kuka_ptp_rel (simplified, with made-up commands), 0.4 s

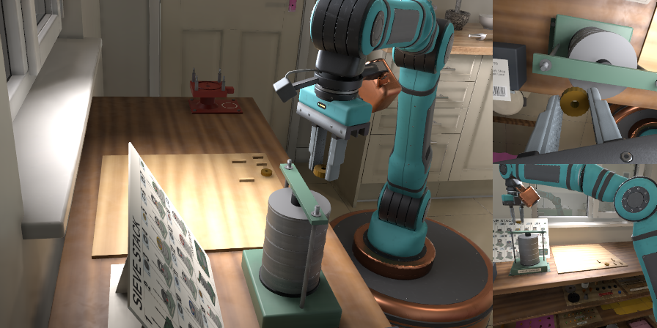R joints -37 20 62 0 98 -154, 687 476 292, -1 -1 -100, 20 -98 1, 28. Camera 1098 1099 647, -37 -82 -44, -93 37 7

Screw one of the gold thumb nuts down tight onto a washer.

PTP_REL {A1 -0.59, A2 3.36, A3 -6.27, A4 0.03, A5 2.54, A6 -3.59}
GRIP(20.2)
